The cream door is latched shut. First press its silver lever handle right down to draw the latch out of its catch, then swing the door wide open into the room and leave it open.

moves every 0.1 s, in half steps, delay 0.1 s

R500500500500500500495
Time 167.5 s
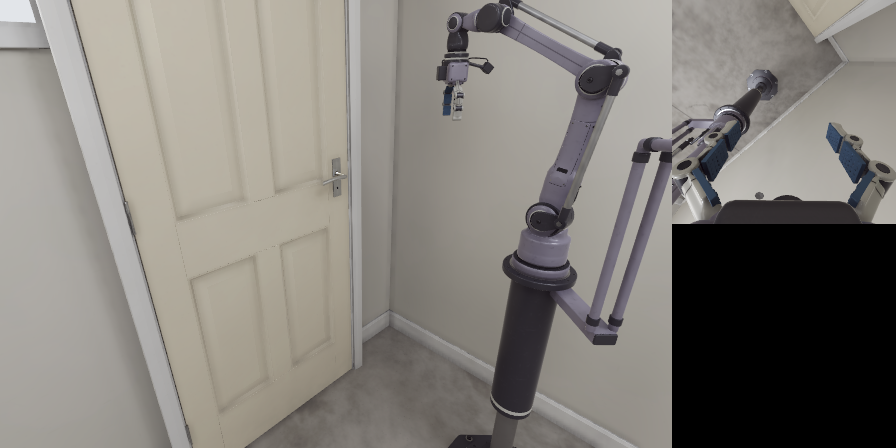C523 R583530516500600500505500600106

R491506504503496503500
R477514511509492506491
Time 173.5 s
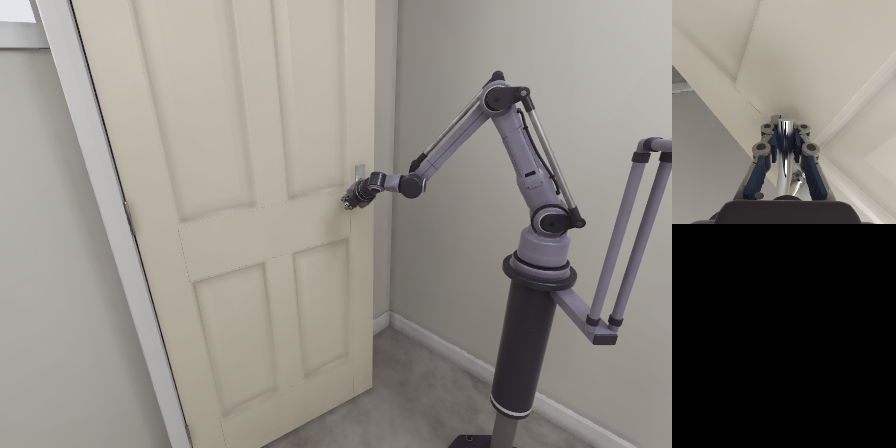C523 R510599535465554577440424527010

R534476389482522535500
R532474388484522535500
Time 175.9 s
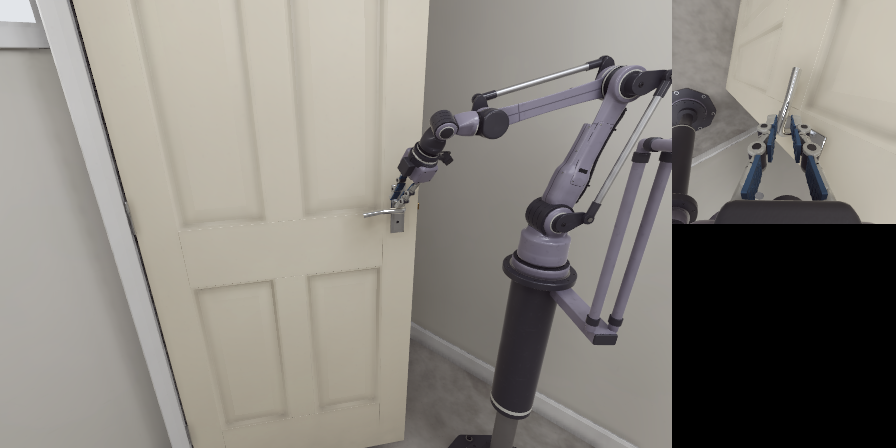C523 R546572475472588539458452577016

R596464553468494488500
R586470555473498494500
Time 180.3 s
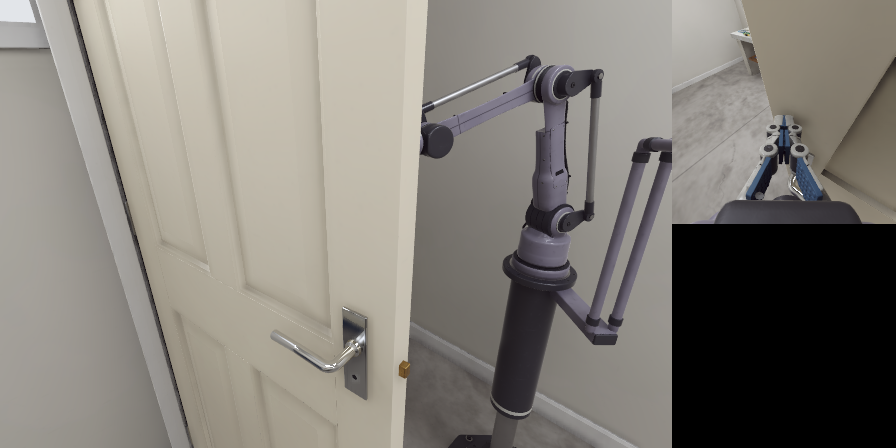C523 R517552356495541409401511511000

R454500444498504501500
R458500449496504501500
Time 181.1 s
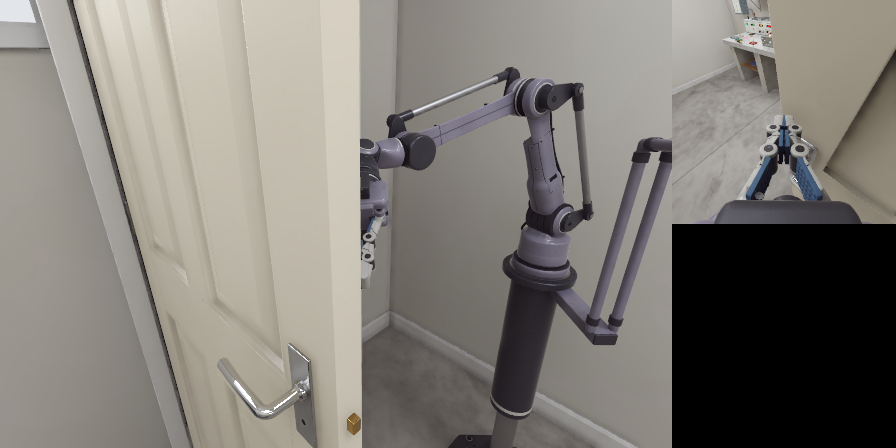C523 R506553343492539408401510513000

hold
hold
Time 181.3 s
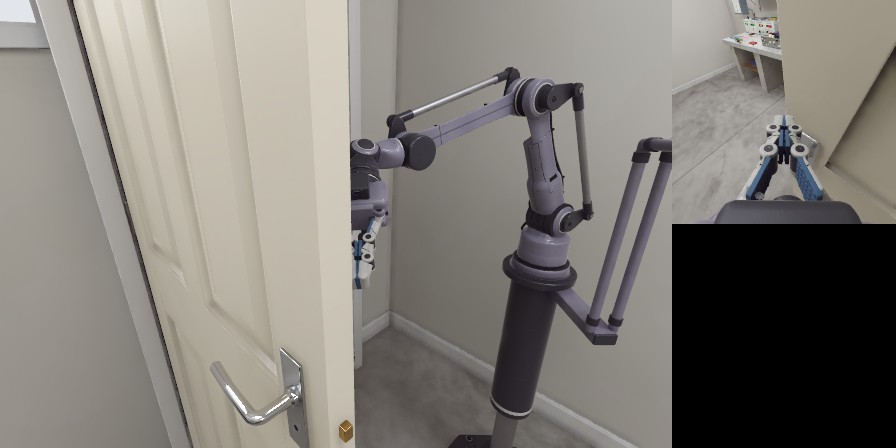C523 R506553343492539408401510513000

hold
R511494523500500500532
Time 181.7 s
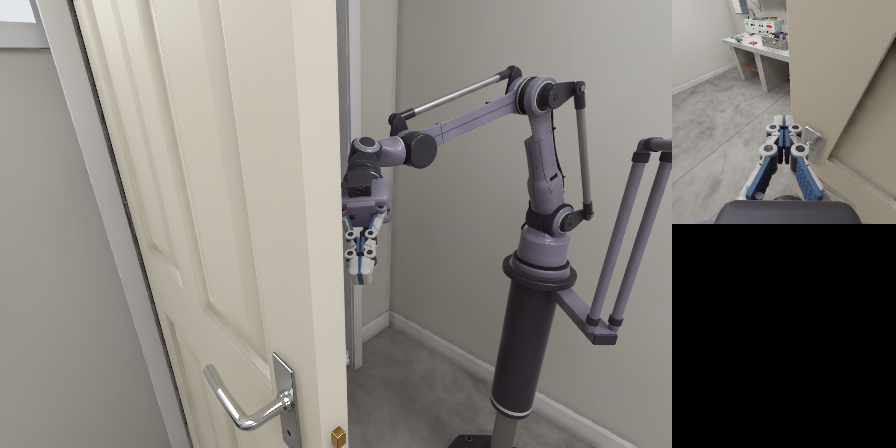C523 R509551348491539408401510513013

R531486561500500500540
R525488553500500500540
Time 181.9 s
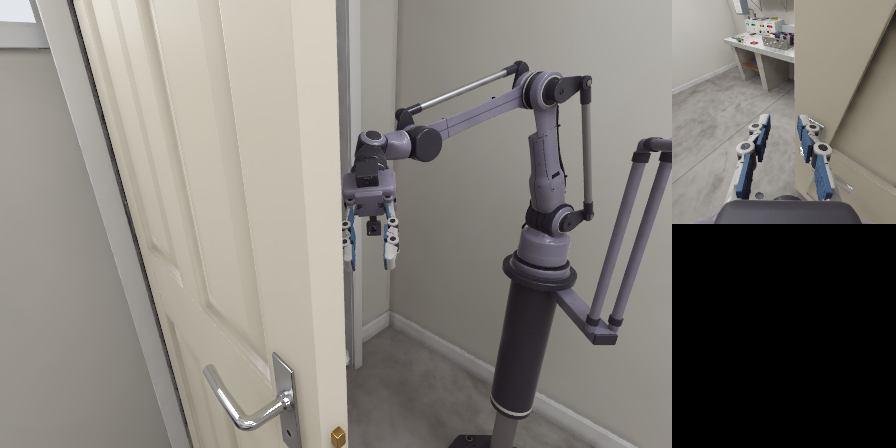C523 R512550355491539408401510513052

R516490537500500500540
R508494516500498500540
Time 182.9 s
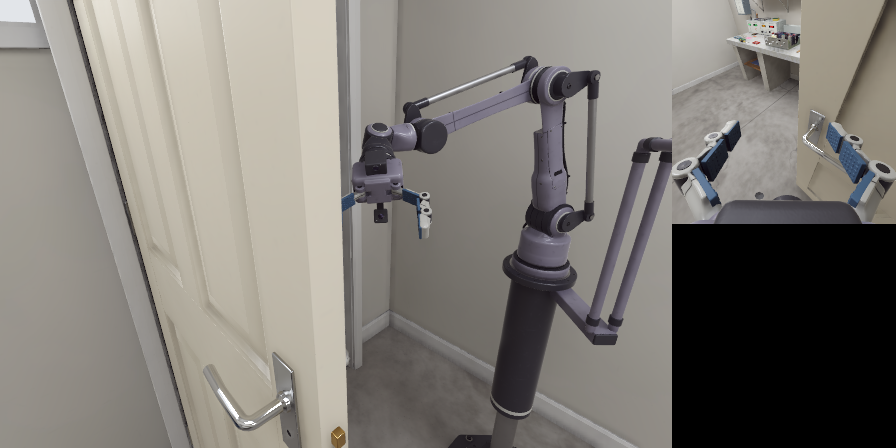C523 R514549360492539408401509513106

hold
hold
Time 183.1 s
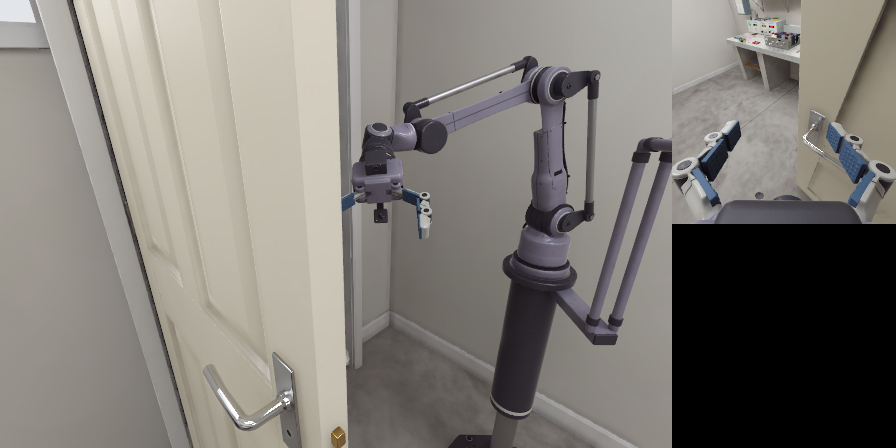C523 R514549360492539408401509513106

done
